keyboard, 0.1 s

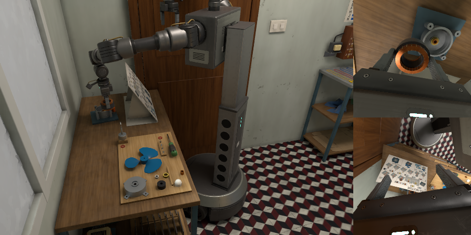R -46 308 1590, 1 100 0, 70 -1 -71, 110. L -429 712 1356, 1 100 0, -36 0 93, 80. Base. Camera 842, -1 52 86, 100 2 0

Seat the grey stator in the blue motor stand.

L> a13 f3 w13 x20
